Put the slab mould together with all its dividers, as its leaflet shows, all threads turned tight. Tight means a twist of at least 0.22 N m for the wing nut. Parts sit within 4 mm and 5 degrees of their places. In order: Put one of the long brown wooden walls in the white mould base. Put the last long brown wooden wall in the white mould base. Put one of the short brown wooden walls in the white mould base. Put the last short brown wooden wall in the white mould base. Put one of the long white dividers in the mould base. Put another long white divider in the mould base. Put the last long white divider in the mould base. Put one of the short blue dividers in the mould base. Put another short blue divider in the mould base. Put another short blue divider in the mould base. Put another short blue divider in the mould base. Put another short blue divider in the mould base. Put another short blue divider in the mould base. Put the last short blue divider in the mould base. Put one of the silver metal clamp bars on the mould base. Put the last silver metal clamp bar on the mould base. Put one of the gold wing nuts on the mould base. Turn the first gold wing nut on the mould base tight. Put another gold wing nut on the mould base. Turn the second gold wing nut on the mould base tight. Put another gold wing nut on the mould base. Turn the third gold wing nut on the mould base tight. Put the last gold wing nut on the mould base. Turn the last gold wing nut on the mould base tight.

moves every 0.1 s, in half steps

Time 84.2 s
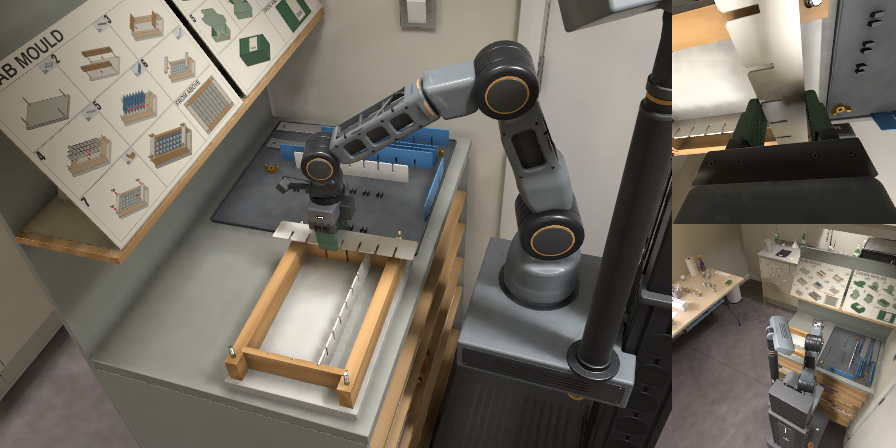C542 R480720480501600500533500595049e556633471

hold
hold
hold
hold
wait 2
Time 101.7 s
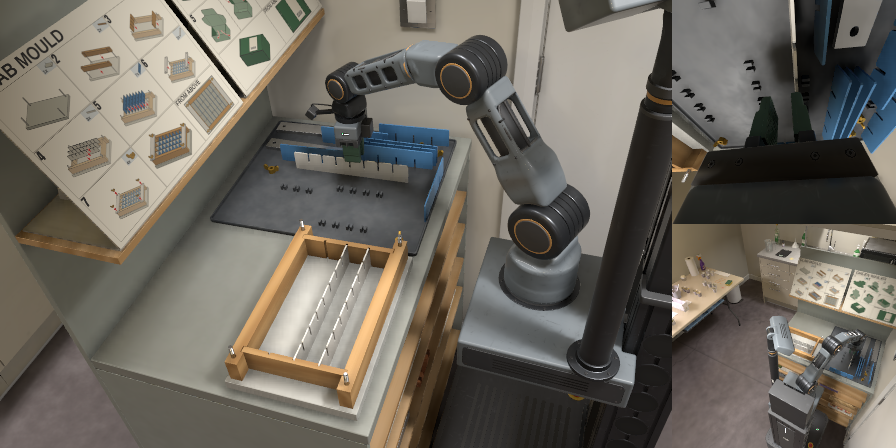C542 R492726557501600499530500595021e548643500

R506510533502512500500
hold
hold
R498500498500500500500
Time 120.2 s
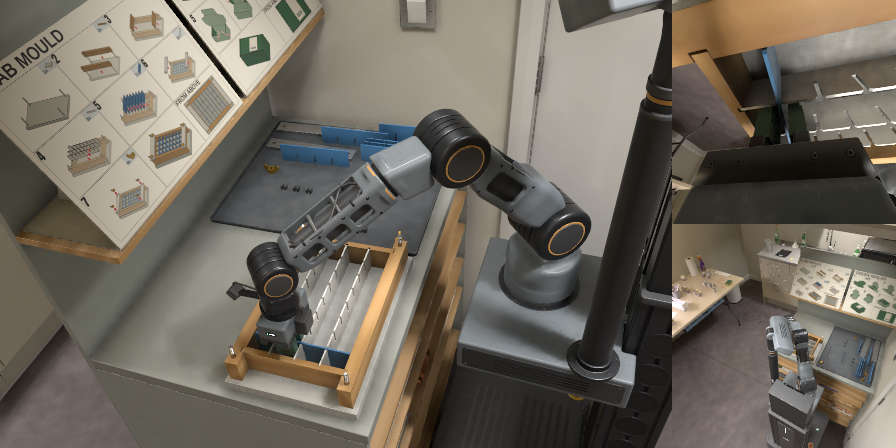C542 R459731424500600501534499594014e533648450

hold
hold
R500470502
R501440508
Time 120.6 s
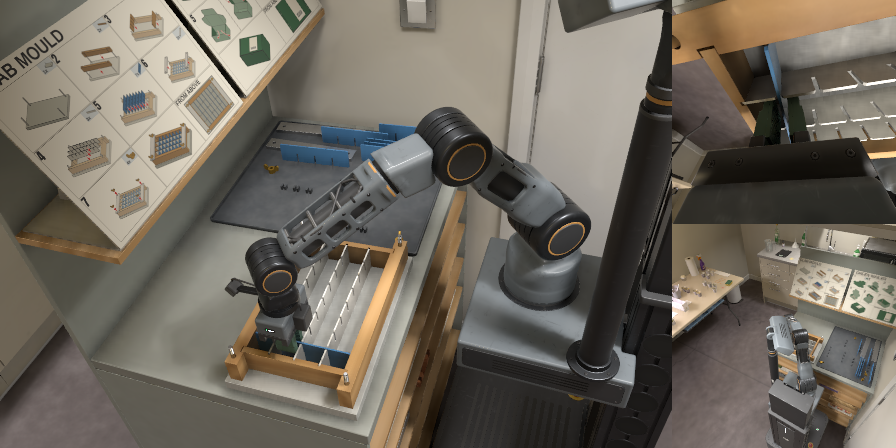C542 R459727424500600501534499594014e533647451

R508424529
R513428554500500500507
R520446577
R523470594500498498500
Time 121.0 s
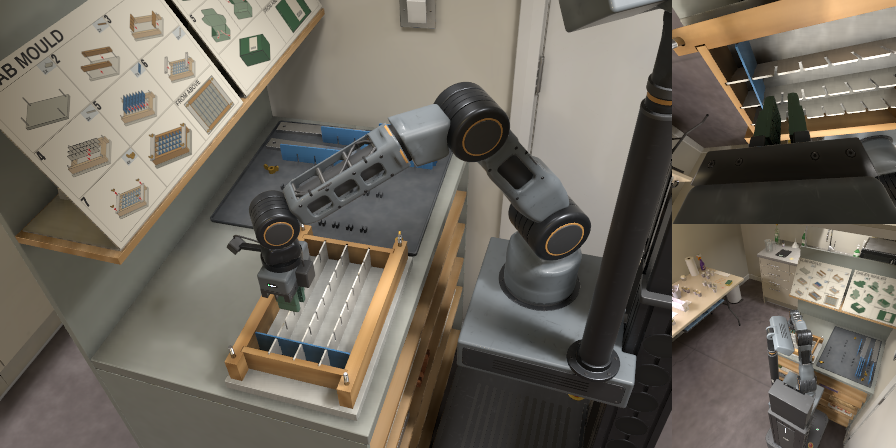C542 R462713438500600500534500594014e541641457

R525490600
R525502600
R525508600
R524510602
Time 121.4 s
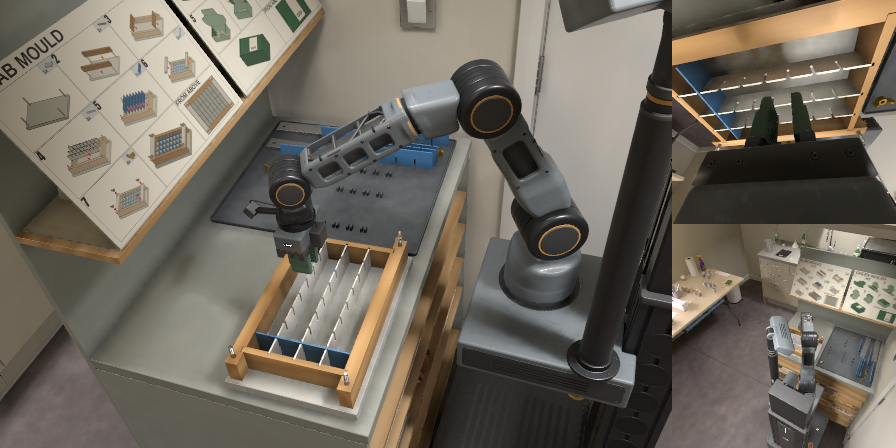C542 R467713460501600500533500594021e547636465

R522512602
R520512602
R520512602
R518512603
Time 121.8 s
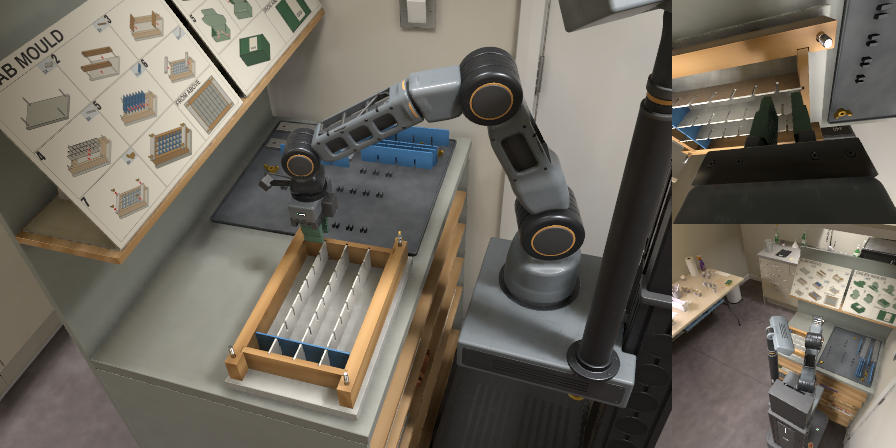C542 R472716483501600500533500594021e550635472

R514512603
R512512603
R508512604
R506512604
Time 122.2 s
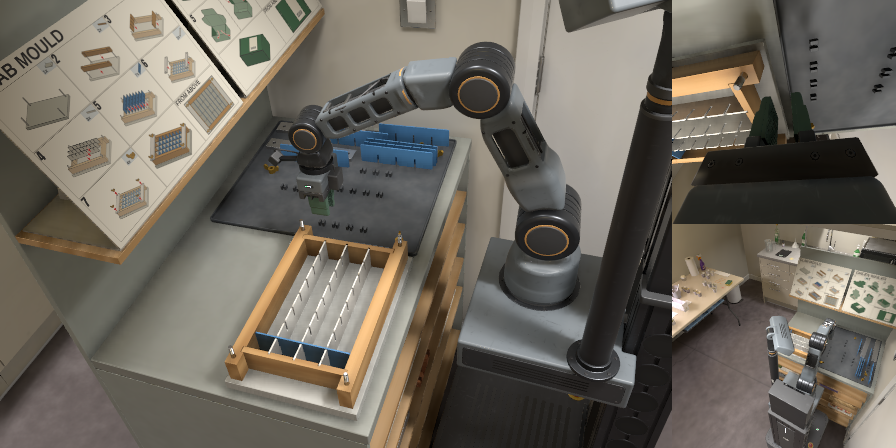C542 R475719506501600500533500594021e549636479

R504512603502498500500
R502512603
R498512603
R496512604
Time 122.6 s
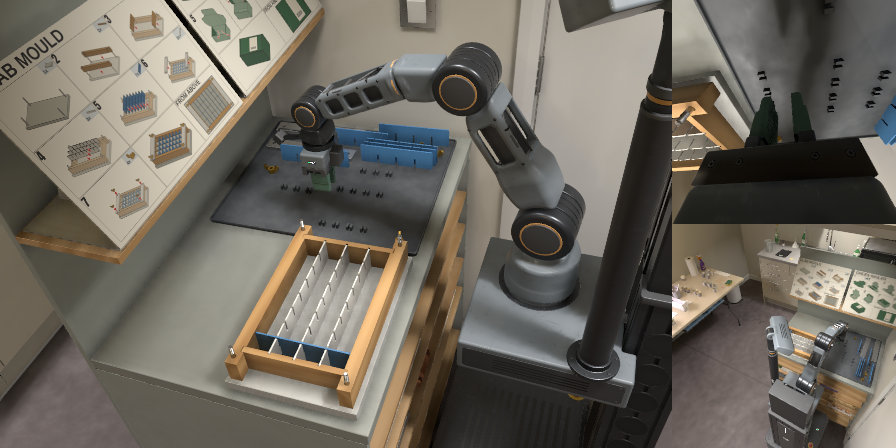C542 R475721529501600500532500595021e545640488

R494512602
R492512602
R492512604
R492512604
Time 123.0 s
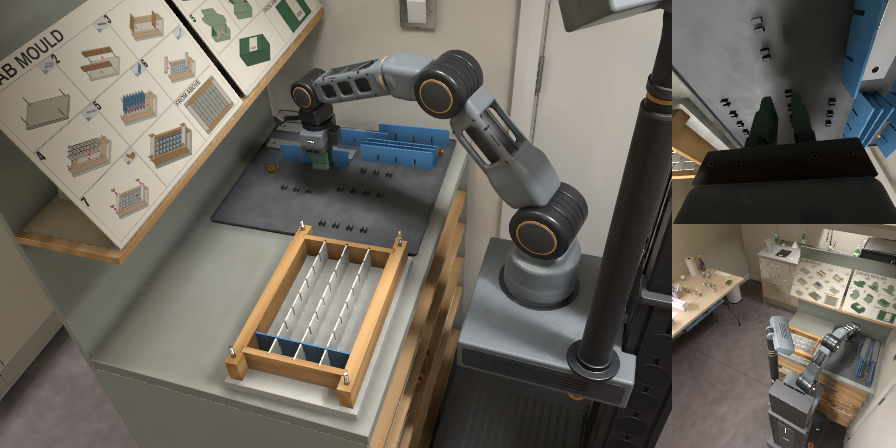C542 R474724552501600500532500595021e539649500

R492512604
R492514602
R493512584
R496508562
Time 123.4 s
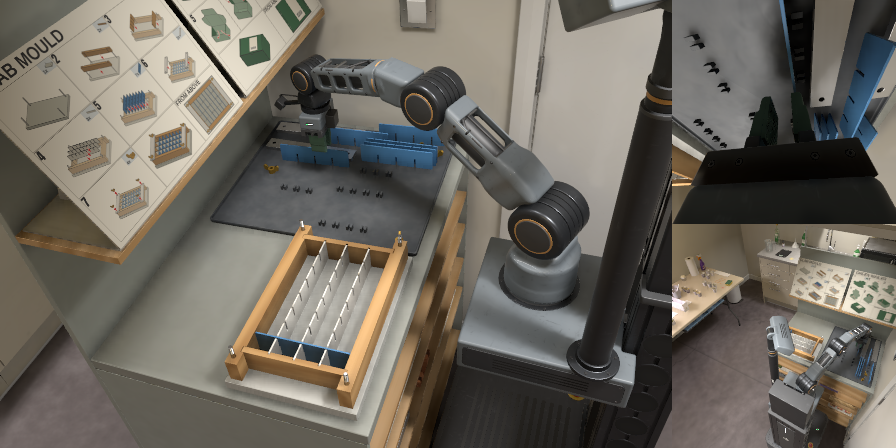C542 R472727572501600500532500595021e533663513

R498502532
hold
R498500498500498500500
hold
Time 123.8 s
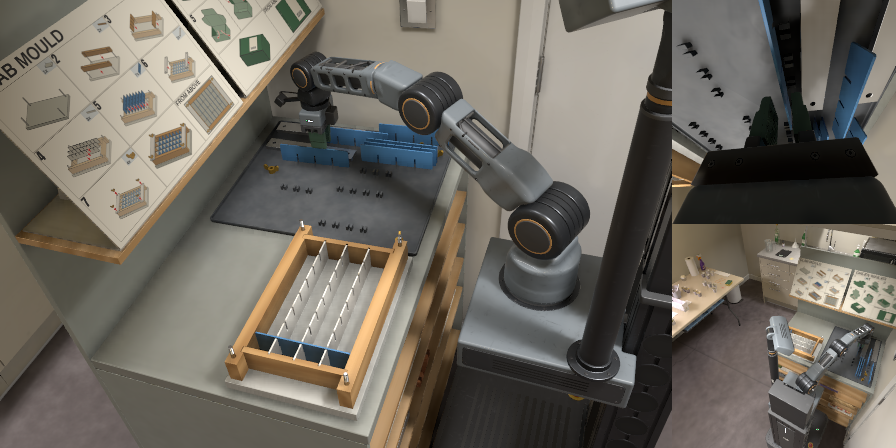C542 R472727574501600500532500595021e532667515

hold
hold
hold
R500524502
R500548502
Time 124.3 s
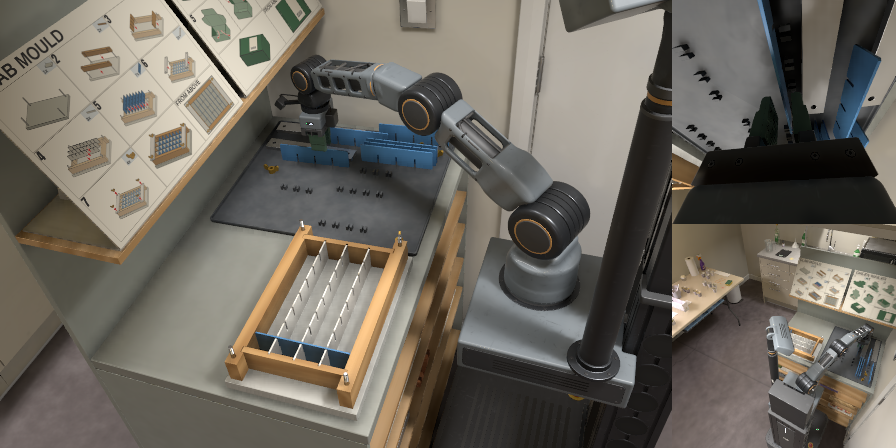C542 R472731574501600500531500595021e532668516

R500546500
R500524500
R500510500
hold
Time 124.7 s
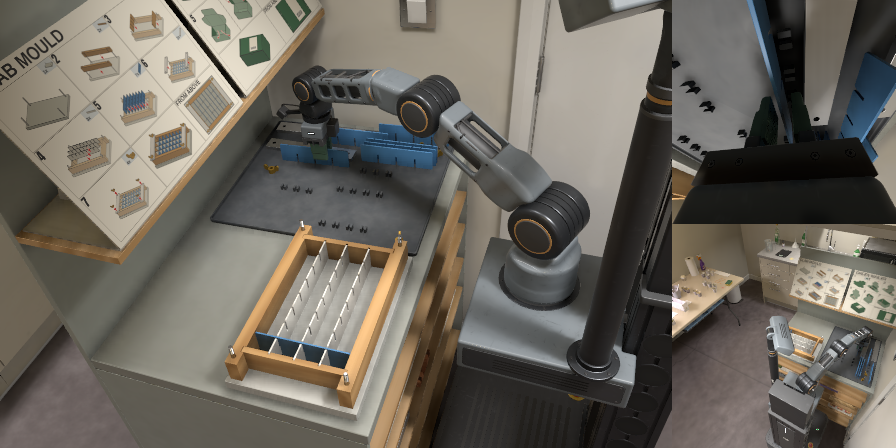C542 R472736574501600500531500595021e531669516

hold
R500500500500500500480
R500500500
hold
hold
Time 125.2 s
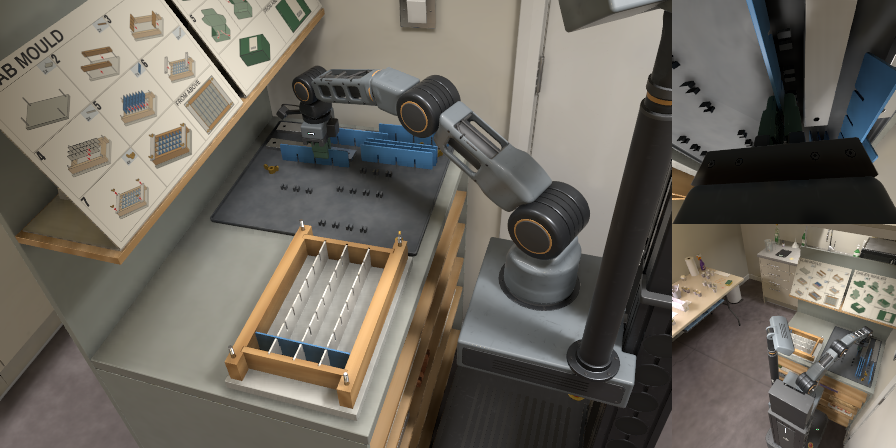C542 R472736574501600500531500595003e531669516

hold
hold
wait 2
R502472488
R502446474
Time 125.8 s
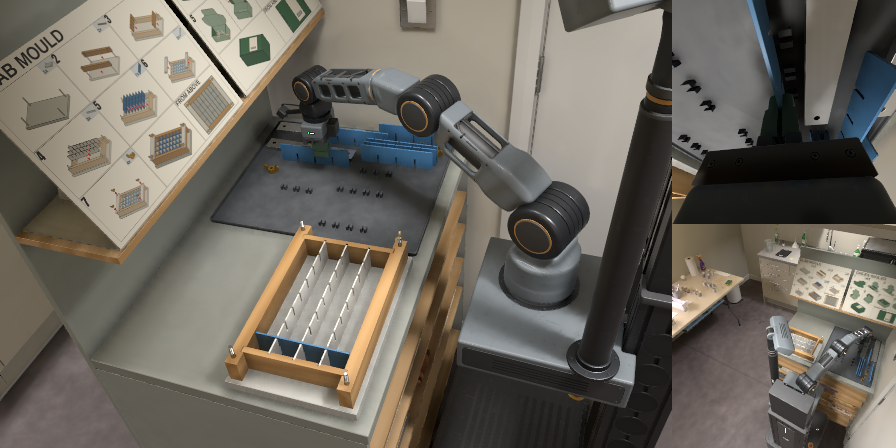C542 R472734574501600500532500595003e532668515

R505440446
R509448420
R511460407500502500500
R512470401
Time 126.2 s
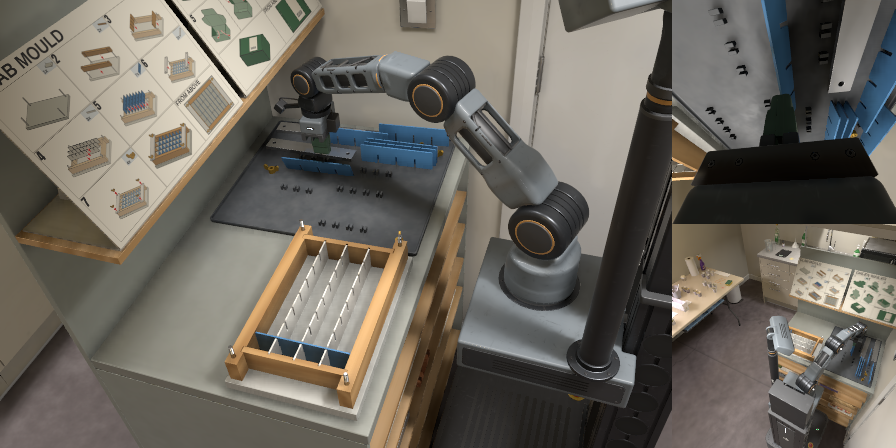C542 R474722558501600500532499595000e537653505

R510480409
R505488446
hold
hold
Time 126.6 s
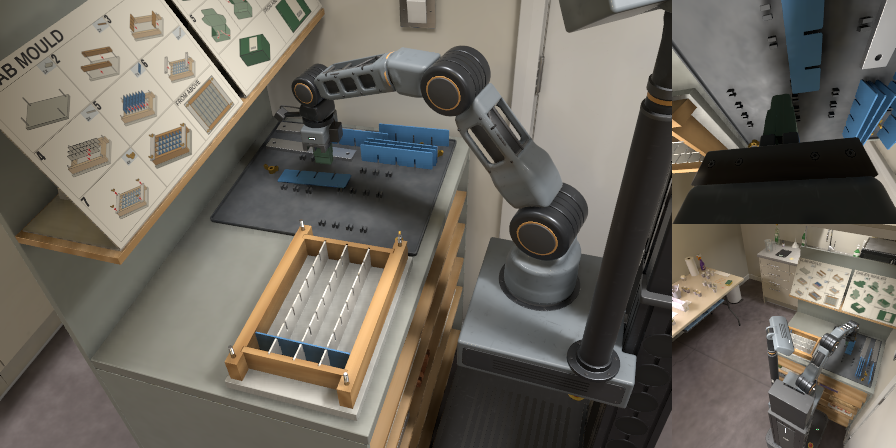C542 R475719545501600501532499595000e541646497

R501518510500502498540
R501538522499502496540
R501558534497502492540
R503566539499504490540
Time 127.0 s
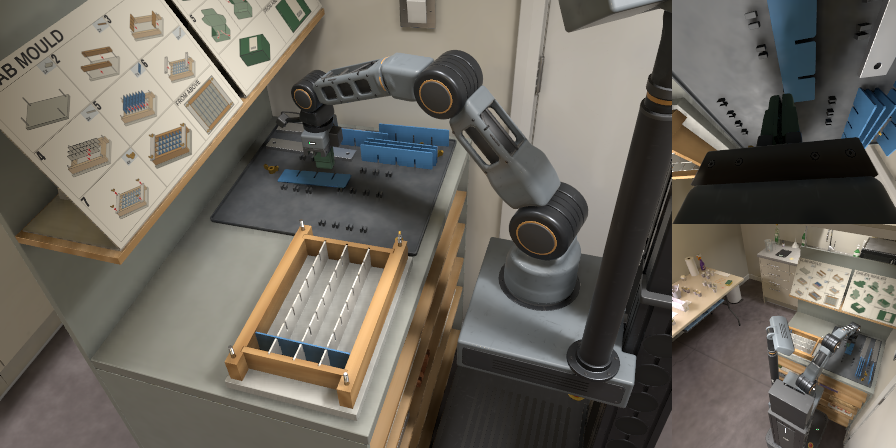C542 R475725549503600500533499594002e538650501

R502558531501504494540
R501542520501502496540
R501522510500500498540
hold
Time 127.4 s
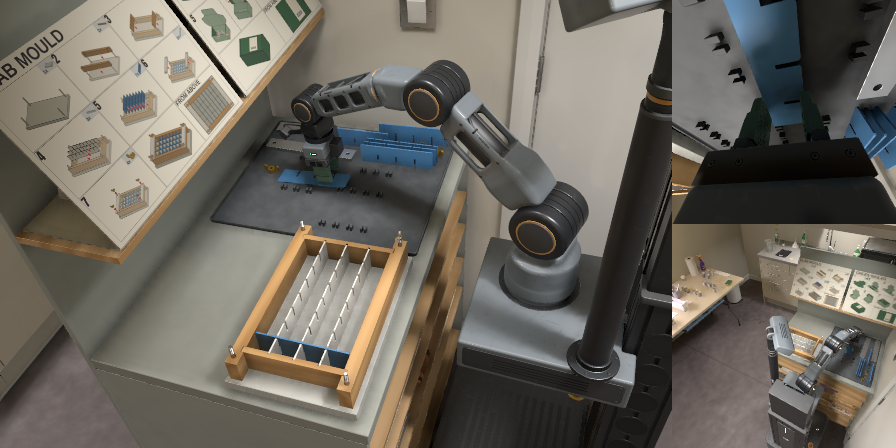C542 R475737555508600499535498594043e534656506

hold
hold
hold
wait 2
R502502498498500500500
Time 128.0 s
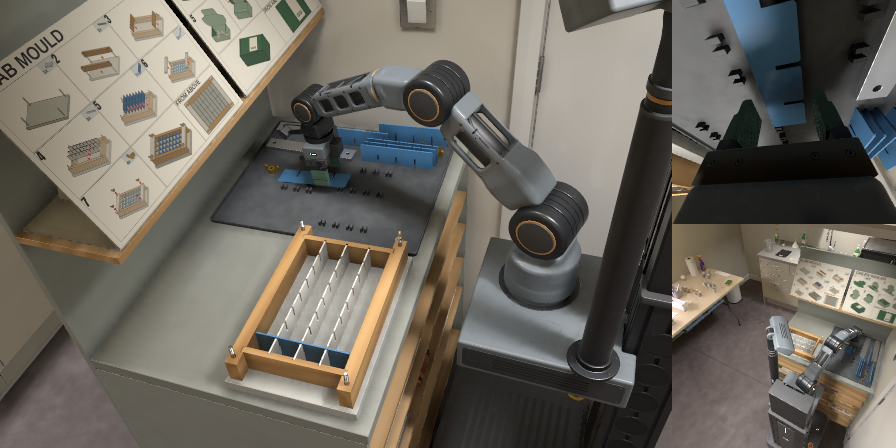C542 R475736555508600499535498594065e534656505

R502504498496500501500
R502514500
R500522500
R500520500
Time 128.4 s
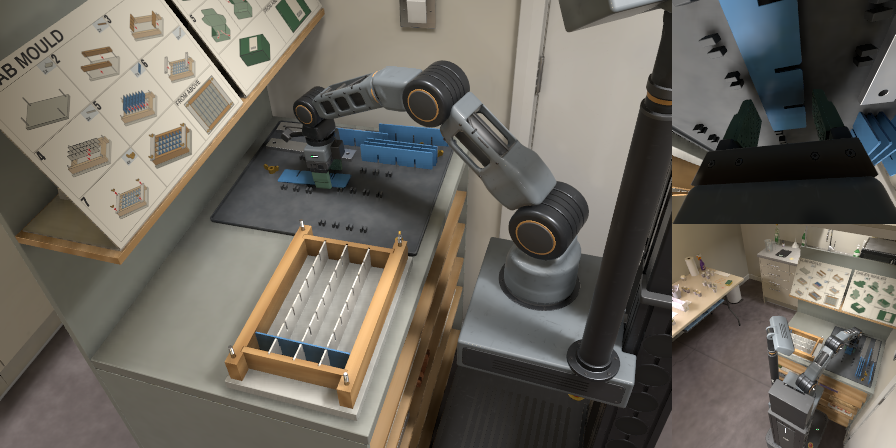C542 R476739555507600497535500594065e534657506

R500514500
hold
R500502500
R500500498500500500460
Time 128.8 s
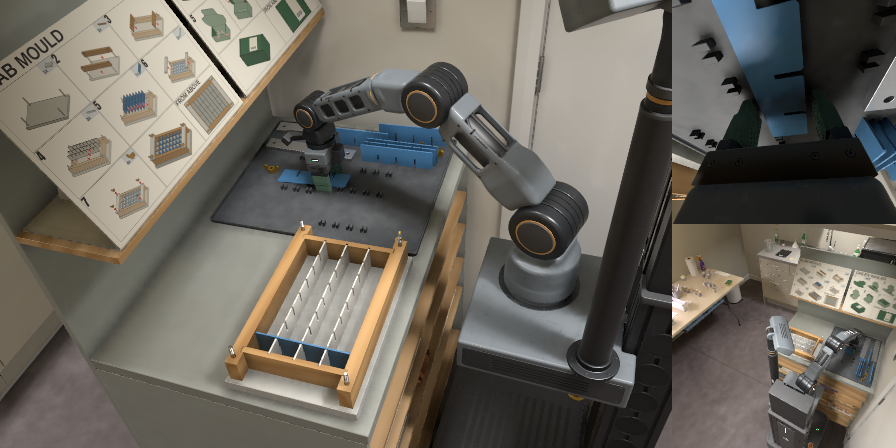C542 R476741554508600497535500594065e533658507

R500500500500500500460
R500500500500500500460
R500500500500500500460
R500500500500500500460
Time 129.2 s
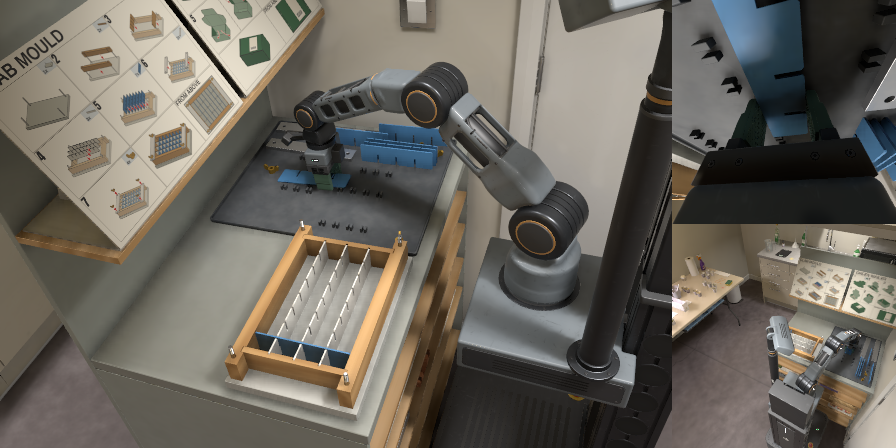C542 R476741554508600497535500594050e533658507

R500500500500500500490
R500498500500500500490
R500498500500500500490
R500500500
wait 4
R500472498
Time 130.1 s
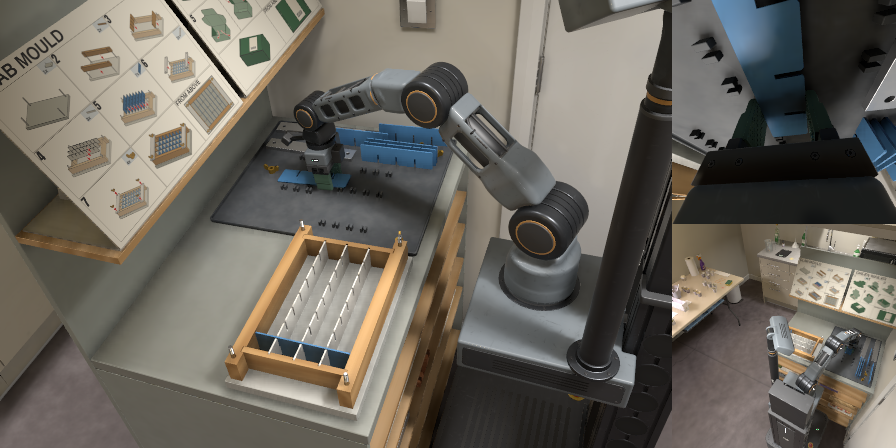C542 R476741554508600497535500594049e533658507

R503444490
R509430467
R514434441500500502500
R521440422
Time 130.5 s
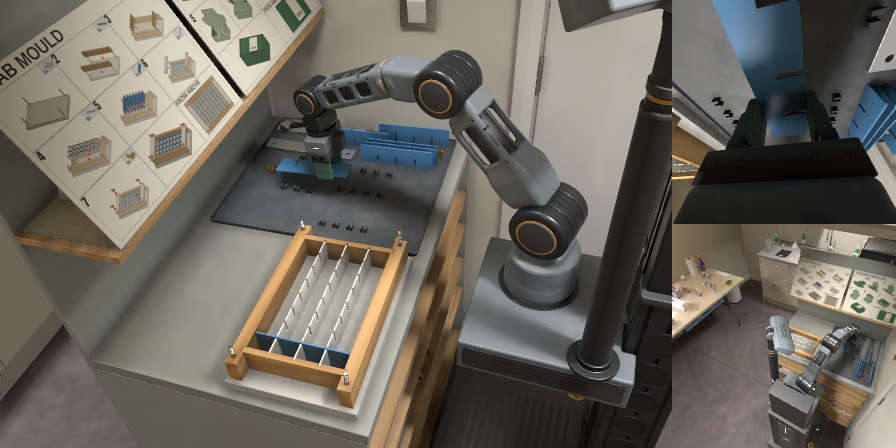C542 R478726545506600498535500594049e538649500

R524450412500500502500
R522458412500500502500
R522458412
R524458410500498502500
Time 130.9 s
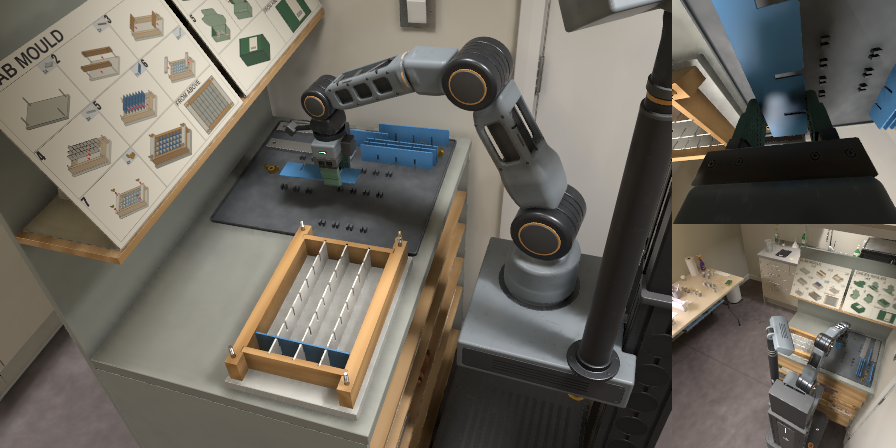C542 R483716526505600498535500594049e549638488

R524458410
R522458410500500502500
R522458410500500502500
R522458410
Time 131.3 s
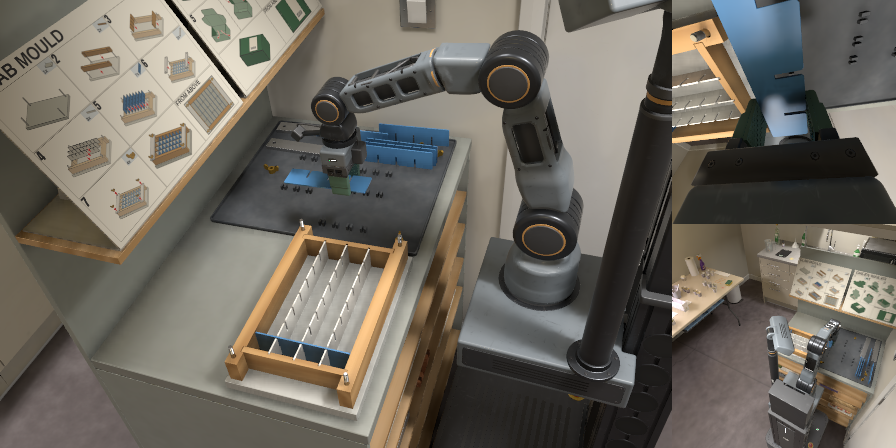C542 R488707506503600499534500594049e561631477

R522458412500500502500
R523464408
R525472407500498502500
R522502412500498502500
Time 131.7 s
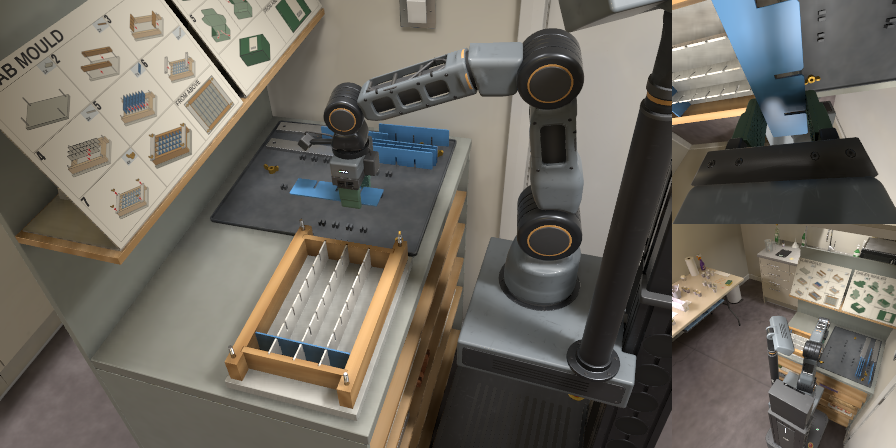C542 R493700489501600500534499594049e573629470

R518534424
R510568455
R504588482
R501582496
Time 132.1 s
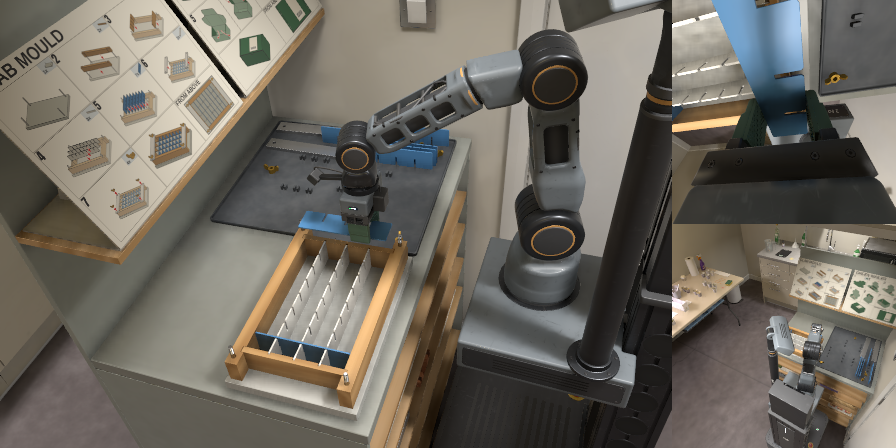C542 R496715478501600500533500594049e573629469

R500560500500500502500
R500530500
hold
R500500500
hold
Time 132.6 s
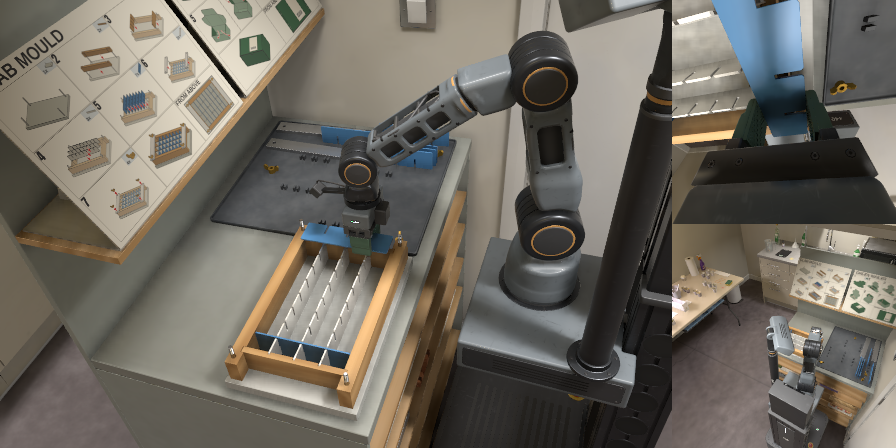C542 R496721478500600500533500594049e570629470

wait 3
R498500500
R498504502
R498512502
R500518500
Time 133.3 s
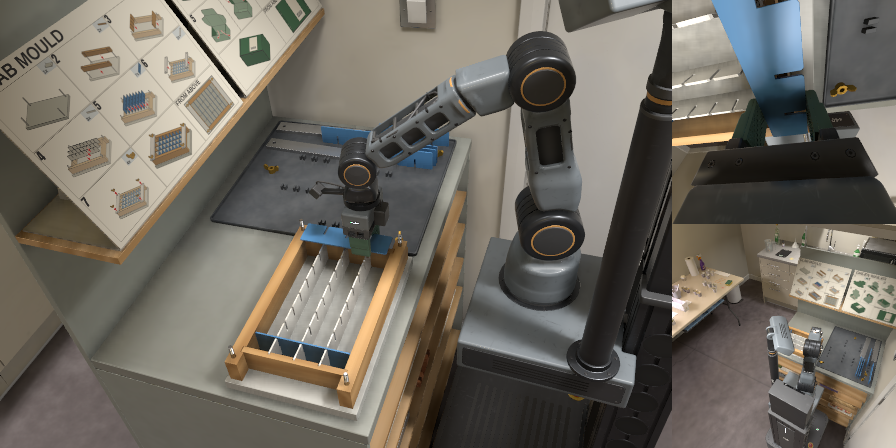C542 R495722478500600500533500594049e569629470

R500514498
R500510500
hold
hold
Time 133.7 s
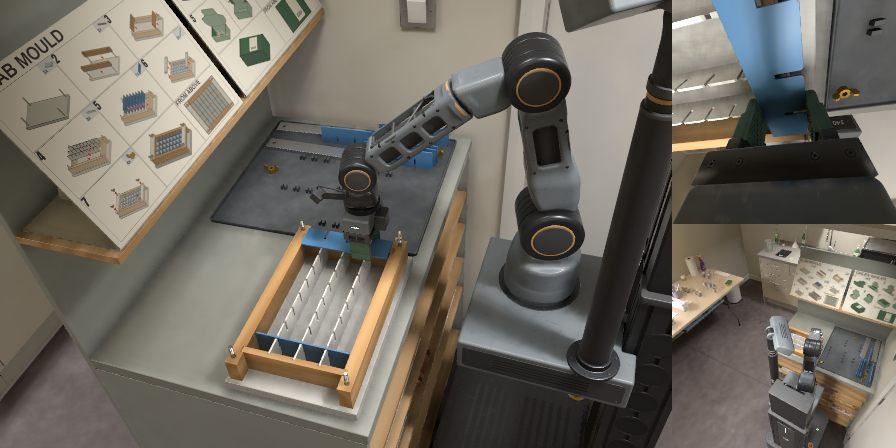C542 R495725478500600500533500594049e567629470

hold
R500500500500500500513
hold
hold
hold
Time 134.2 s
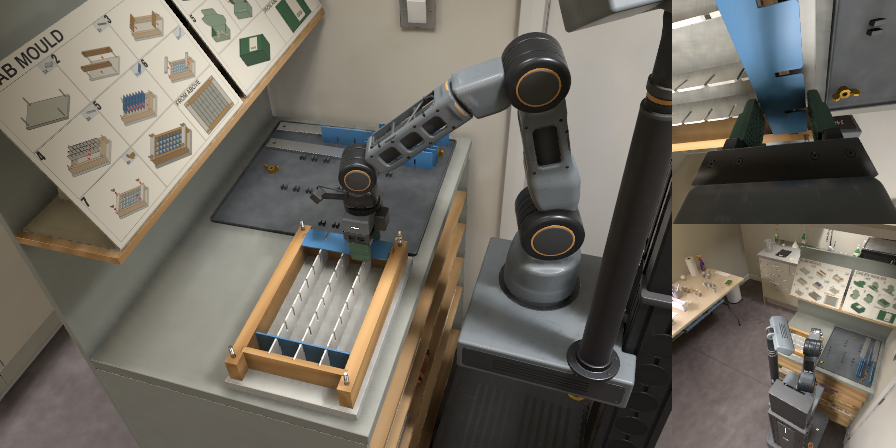C542 R495725478500600500533500594054e567629470

hold
hold
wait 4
R500474500
R498446500502500498460
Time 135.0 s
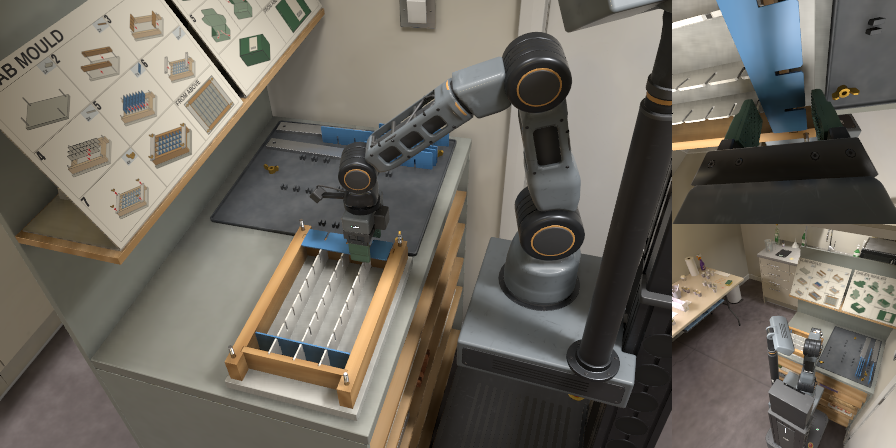C542 R495723478500600500533500594062e569629470

R494424499508500497460
R488412496515500494460
R475414495528500490460
R463428493543500484500
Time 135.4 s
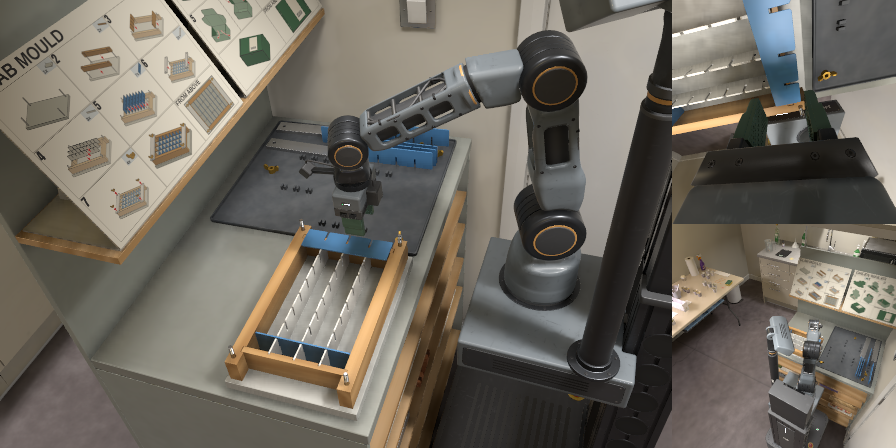C542 R493707477503600509533491594048e571629469

R451454491555500479500
R447482489562500478500
R445514488562500476500
R449538489557500480500
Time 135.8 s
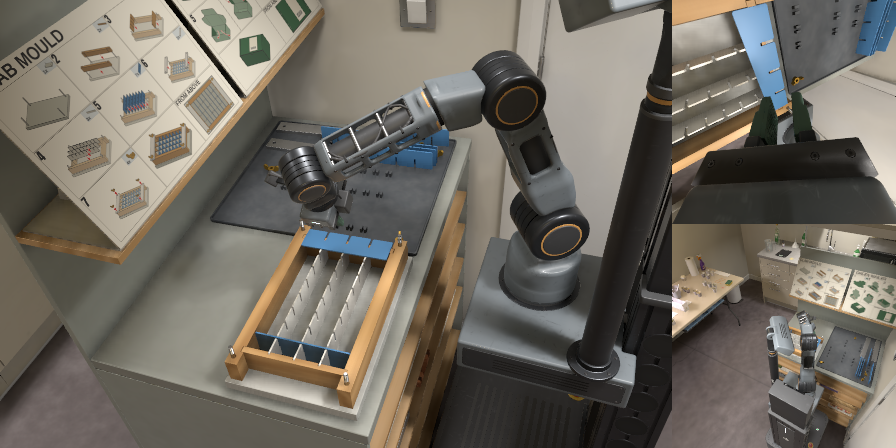C542 R481700475520583553527443578021e552634463

R465566491540500485500
R484582496519500493500
R496574501
R500556500502498500500
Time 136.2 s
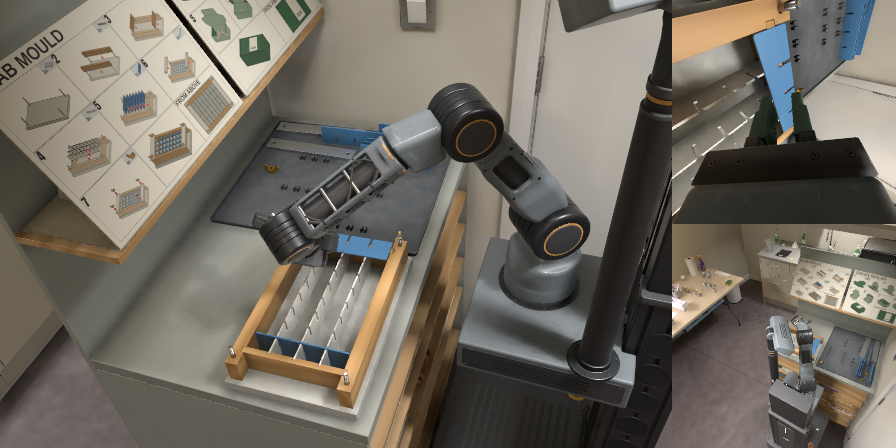C542 R476715474525569568523428565021e538642458

R500530500
R500510500500500500500
hold
hold
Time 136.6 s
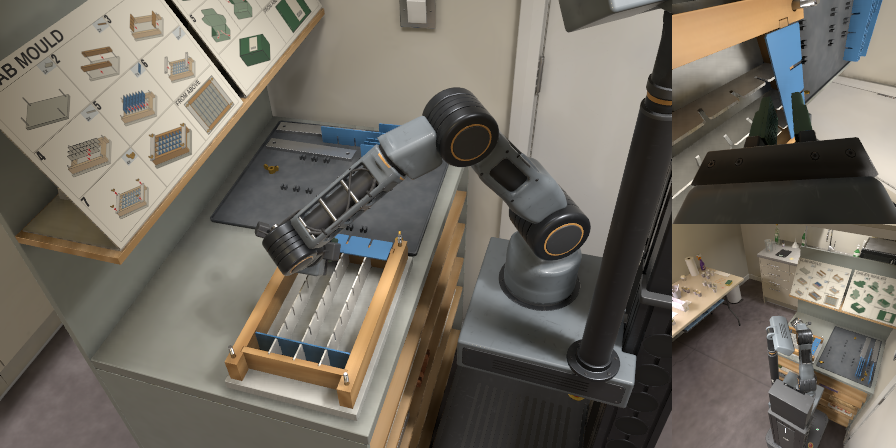C542 R477719474525569568522427565021e537643457

hold
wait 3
R500500502
R503512510
R507524521
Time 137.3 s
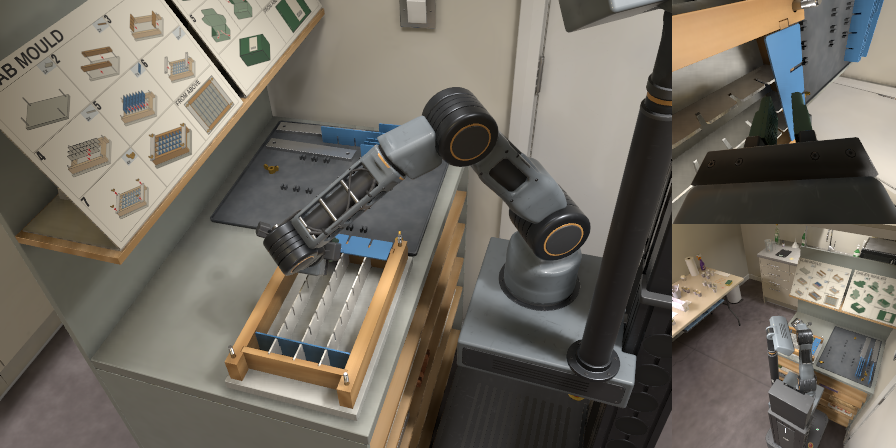C542 R477720475525569568522427565021e537643458

R510528528
R510526528
R507520519
R505512511
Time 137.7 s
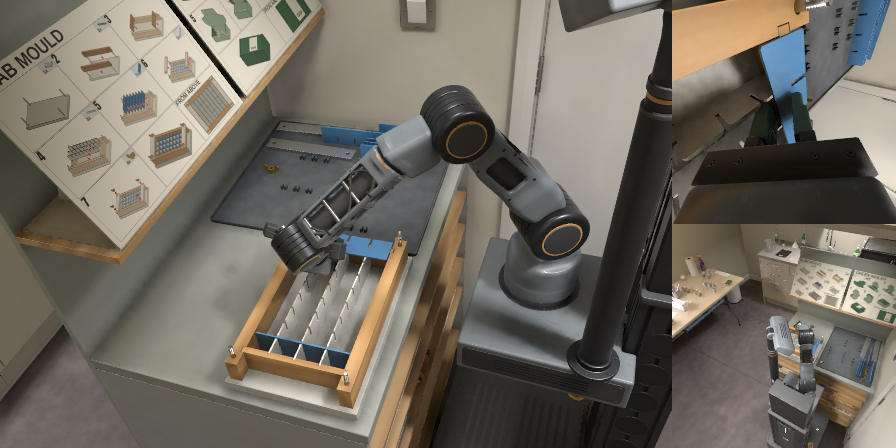C542 R479726480525569568522428565021e536643459

R501504504
hold
R500500502500500500479
hold
R500500500
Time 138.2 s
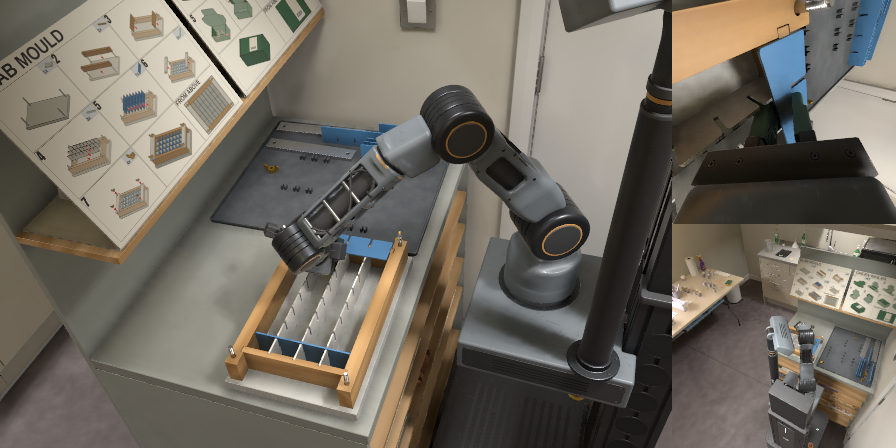C542 R479726481525569568522428565020e536643460

hold
hold
hold
R500508500
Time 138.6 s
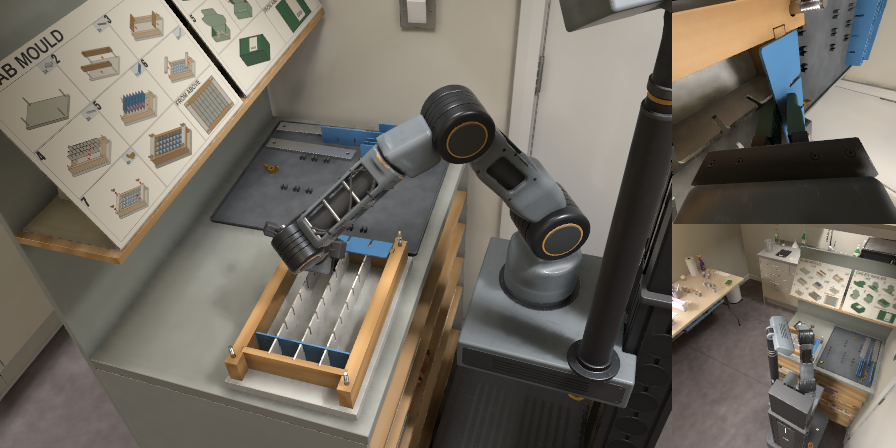C542 R479725481525568569522427564011e536643460

R501498504
R503488508
R505484511
R505484511
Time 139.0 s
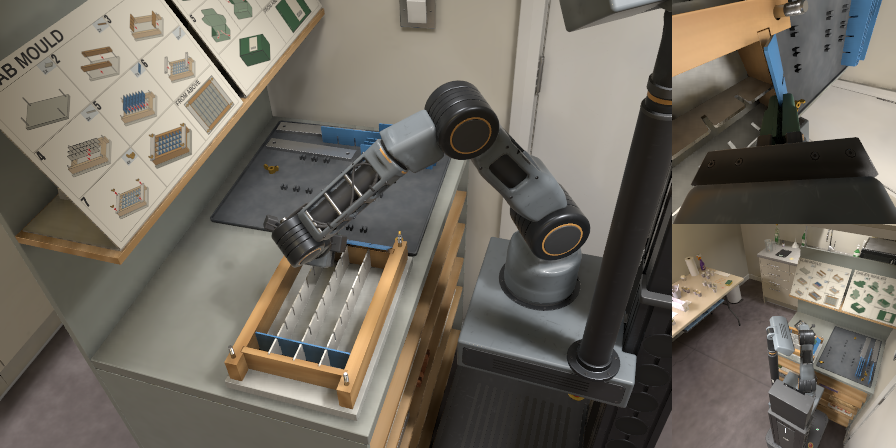C542 R480722482525568569522427564003e538642461

R503484506
R503486506
R499492504
hold
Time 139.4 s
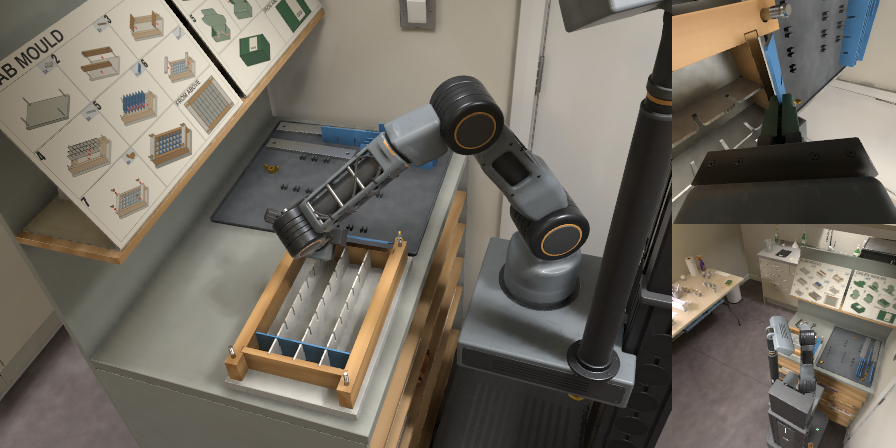C542 R480719484525569568522428565002e540640461

hold
hold
hold
R500470500
R500440498498500502500
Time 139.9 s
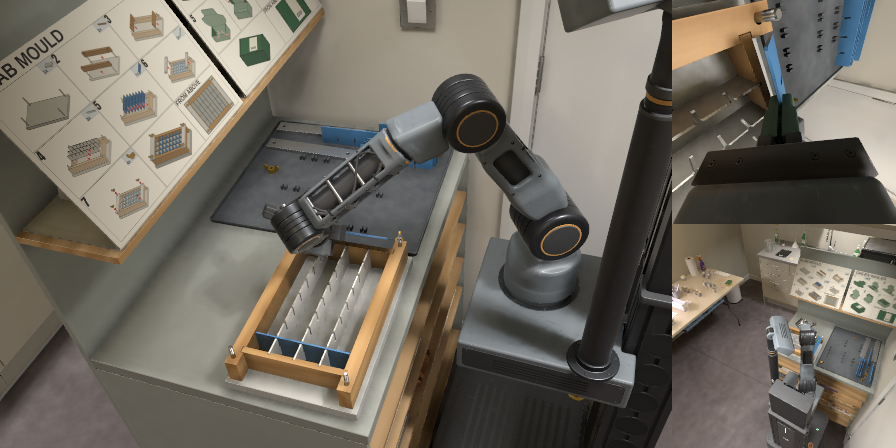C542 R480715484524569568522428565002e541640462

R499434494483500506500
R496446487466500512500
R492478483451500518500
R491506477440500522500
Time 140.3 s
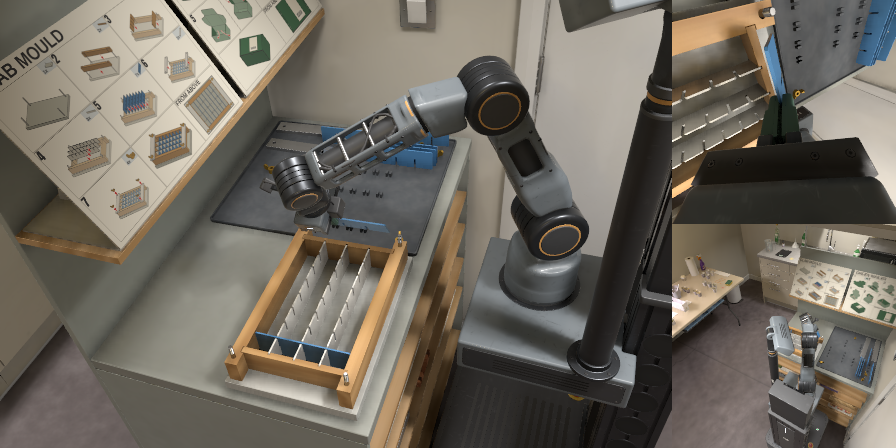C542 R479707480516588545529452583002e550635465

R491520475436500524500
R489520474436502524500
R491528479451502518500
R494536485466500512500
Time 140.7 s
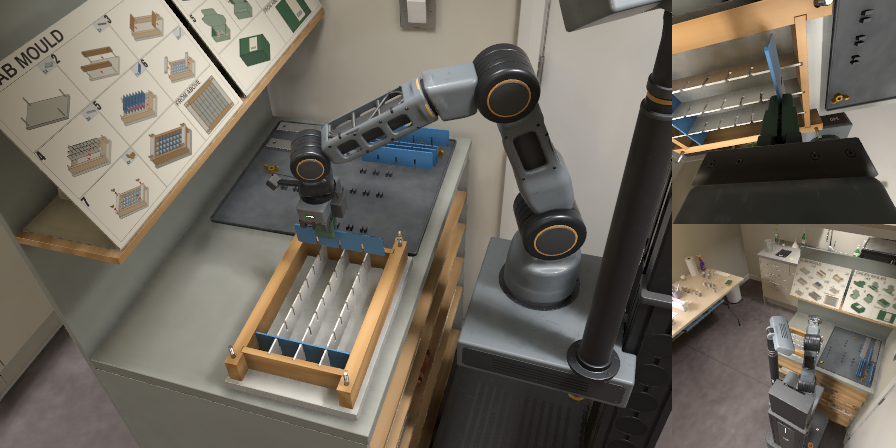C542 R477713475503600505534494594002e555633469

R497524494483500508500
hold
hold
hold
hold
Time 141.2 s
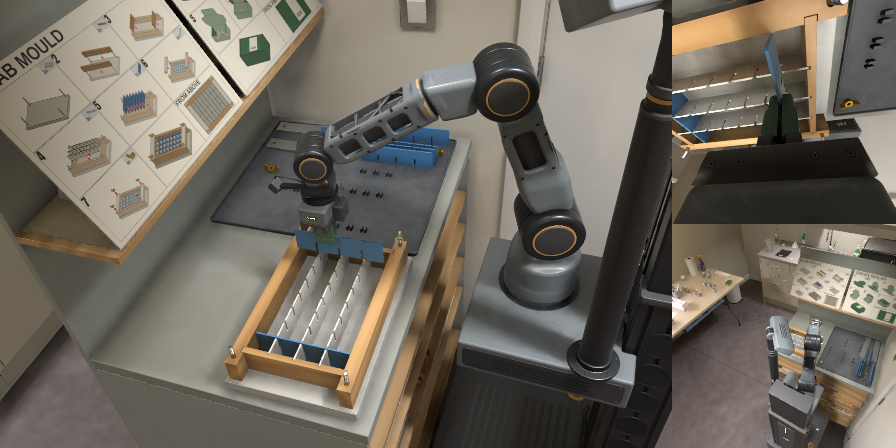C542 R477714475500600500534500594002e556632470

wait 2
R502502498
R502506498
R502512500
R500516500
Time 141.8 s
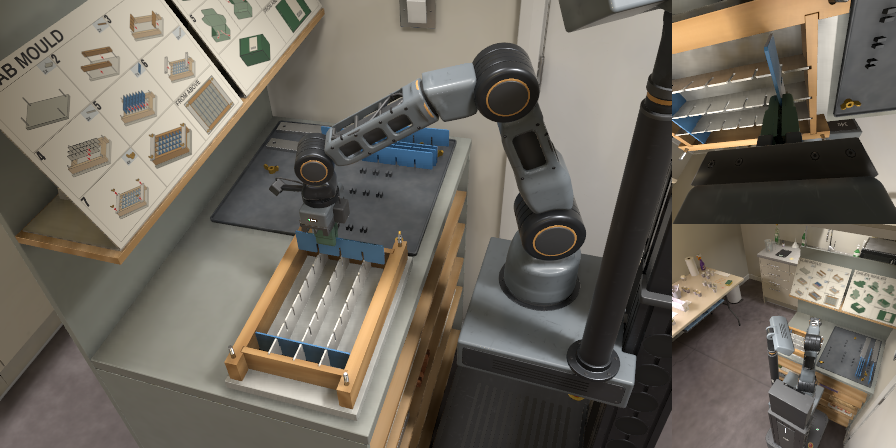C542 R477715475500600500534499594002e555633470

R500512500
hold
hold
hold
hold
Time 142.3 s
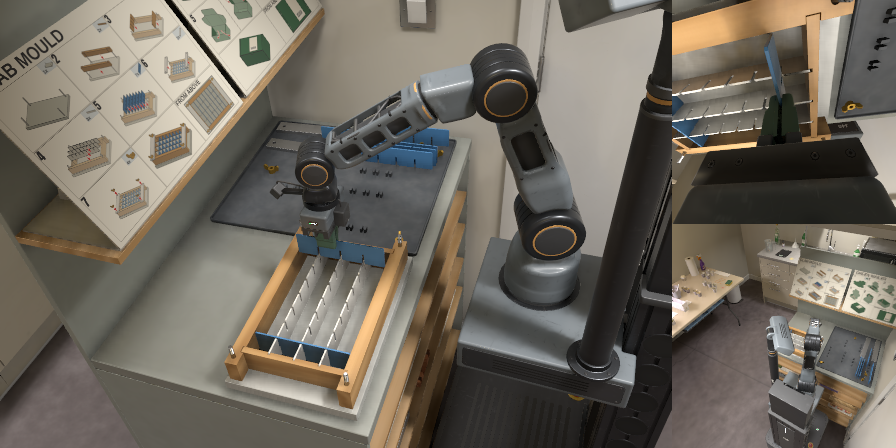C542 R477717475500600500534499594002e555633470

R500508500
R500516500
R500518500
R500518500
